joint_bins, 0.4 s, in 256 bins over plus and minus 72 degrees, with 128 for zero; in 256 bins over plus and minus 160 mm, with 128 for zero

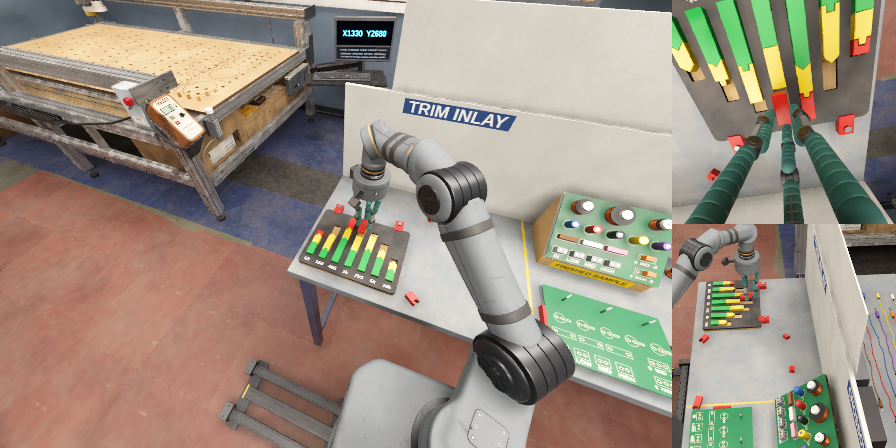R joints 18 -63 51 55 -25 88 -10, 545 296 51, 0 1 -100, -50 87 1, 27. Torso joints 698. Base. Camera 12 196 673, 60 23 -77, 35 -94 0

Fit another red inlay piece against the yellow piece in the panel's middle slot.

128 128 129 128 128 127 129 48 128 128 128 128
